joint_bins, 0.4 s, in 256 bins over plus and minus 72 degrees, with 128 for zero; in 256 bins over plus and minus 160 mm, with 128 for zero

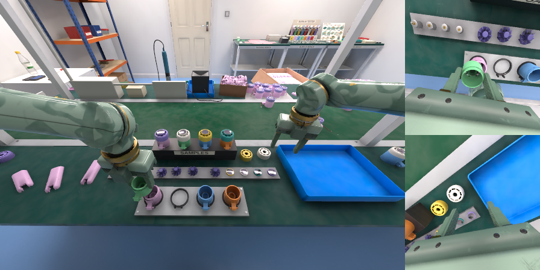R joints 128 49 -119 95 -104 92 -147, 568 -298 94, -1 0 -100, -34 -94 0, 66. L joints 137 43 -121 130 125 -83 96, 426 175 98, 0 1 -100, -11 -99 -1, 49. Torso joints 169. Base. Head 0 42. Camera 231 0 456, 74 0 -67, 0 -100 0

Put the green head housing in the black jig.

128 128 128 128 128 128 128 154 123 98 133 117 128 138 151 92 128 128 128 128 128 128
